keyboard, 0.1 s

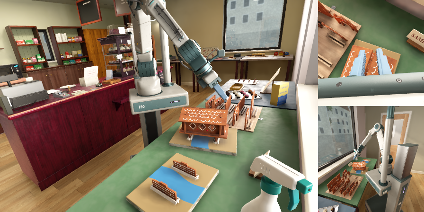R 239 223 674, 58 82 0, 0 0 -100, 20. Base. Camera 431, -3 34 94, 100 10 0

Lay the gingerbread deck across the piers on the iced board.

> d17 r1 w17 q4
